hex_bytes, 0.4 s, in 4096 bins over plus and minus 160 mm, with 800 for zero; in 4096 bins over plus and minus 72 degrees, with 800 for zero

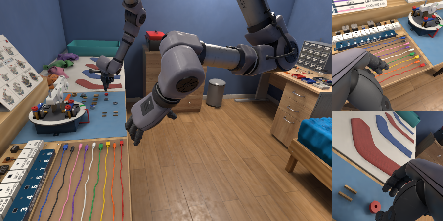R -372 511 1263, -1 100 4, -19 -4 98, 36, tips 15 22 124, 23 73 126, 5 72 125, -11 40 66, -27 38 59. L -21 300 498, 22 81 55, 94 -32 9, 96, tips 15 12 123, 26 -105 124, 5 -106 125, -16 -106 122, -40 -102 103. Base. Camera 568, 2 46 89, 100 -5 0

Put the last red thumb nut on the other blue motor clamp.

7FB8108387FB7FD800A15800800800800800800800800800800800800800800800800800800800800800000800800800800800800800800800800800800800800800800800800
